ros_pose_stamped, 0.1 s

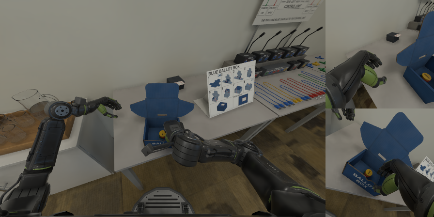R 354 -24 128, 18 3 -98, 97 14 19, 36, tips 16 21 124, 21 72 125, 4 72 125, -12 73 122, -27 75 109. L 483 239 152, 6 -60 -80, -99 9 -14, 40, tips 15 -19 124, 21 -74 125, 4 -74 125, -13 -75 122, -28 -77 109. Base. Head 0 46. Camera 101 1 572, 69 0 -72, 0 -100 0
right_pose: {position: {x: 0.3536, y: -0.0243, z: 0.1279}, orientation: {x: 0.651, y: 0.753, z: 0.072, w: 0.059}}
right_gripper: {position: 0.0363}
right_thumb: {thumb_x: 0.0155, thumb_y: 0.0207, thumb_z: 0.1242}
right_index: {index_x: 0.0210, index_y: 0.0718, index_z: 0.1253}
right_middle: {middle_x: 0.0039, middle_y: 0.0720, middle_z: 0.1253}
right_ring: {ring_x: -0.0122, ring_y: 0.0726, ring_z: 0.1218}
right_little: {little_x: -0.0274, little_y: 0.0749, little_z: 0.1093}
left_pose: {position: {x: 0.4833, y: 0.2394, z: 0.1519}, orientation: {x: 0.622, y: -0.716, z: 0.258, w: 0.186}}
left_gripper: {position: 0.0400}
left_thumb: {thumb_x: 0.0150, thumb_y: -0.0191, thumb_z: 0.1240}
left_index: {index_x: 0.0206, index_y: -0.0738, index_z: 0.1254}
left_middle: {middle_x: 0.0041, middle_y: -0.0745, middle_z: 0.1251}
left_ring: {ring_x: -0.0130, ring_y: -0.0753, ring_z: 0.1218}
left_little: {little_x: -0.0276, little_y: -0.0768, little_z: 0.1091}
base: {forward: 0.0000, left: 0.0000, turn_left: 0.000}
head: {pan: -0.001, tilt: 0.803}

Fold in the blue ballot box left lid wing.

right_pose: {position: {x: 0.3542, y: -0.0241, z: 0.1270}, orientation: {x: 0.650, y: 0.754, z: 0.070, w: 0.059}}
right_gripper: {position: 0.0326}
right_thumb: {thumb_x: 0.0155, thumb_y: 0.0239, thumb_z: 0.1237}
right_index: {index_x: 0.0210, index_y: 0.0696, index_z: 0.1252}
right_middle: {middle_x: 0.0039, middle_y: 0.0704, middle_z: 0.1252}
right_ring: {ring_x: -0.0122, ring_y: 0.0725, ring_z: 0.1218}
right_little: {little_x: -0.0274, little_y: 0.0751, little_z: 0.1093}
left_pose: {position: {x: 0.5018, y: 0.2289, z: 0.1546}, orientation: {x: 0.633, y: -0.673, z: 0.298, w: 0.240}}
left_gripper: {position: 0.0403}
left_thumb: {thumb_x: 0.0151, thumb_y: -0.0189, thumb_z: 0.1240}
left_index: {index_x: 0.0205, index_y: -0.0739, index_z: 0.1254}
left_ring: {ring_x: -0.0130, ring_y: -0.0754, ring_z: 0.1217}
left_little: {little_x: -0.0275, little_y: -0.0772, little_z: 0.1090}
base: {forward: 0.0001, left: 0.0000, turn_left: 0.000}
head: {pan: -0.004, tilt: 0.803}
